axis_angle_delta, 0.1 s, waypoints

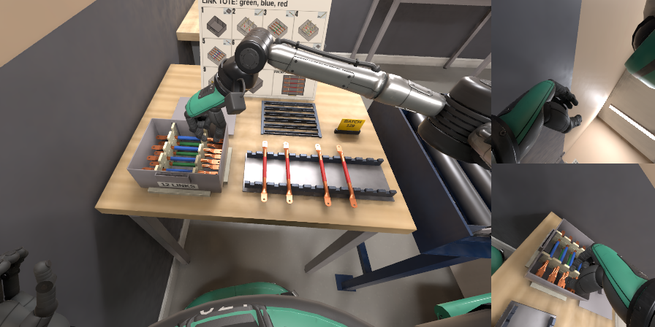R 464 8 120, 0 -5 -100, 28 96 -5, 5, tips 15 33 124, 16 61 125, 6 44 74, -10 40 66, -21 39 60. L 205 245 193, 65 -45 61, -16 -87 -46, 21, tips 15 -29 124, 21 -64 126, 4 -65 125, -12 -65 122, -28 -67 110. Base. Head -10 49. Camera 114 -13 481, 58 -11 -81, -17 -99 1

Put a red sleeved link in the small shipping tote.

right position: -2.7 -9.7 -2.0; rotation: -0.84 0.38 0.39 4.0; gripper: 0.5; thumb: 0.0 -0.1 0.0; index: 0.1 0.0 0.0; middle: 0.1 -0.1 -0.1; ring: 0.1 0.0 -0.1; little: 0.0 0.0 0.0
left position: -0.1 0.0 0.0; gripper: 2.1; thumb: 0.0 0.0 0.0; little: 0.0 0.0 0.0
base: 0.0 0.0 0.0
head: 0.3 -0.3
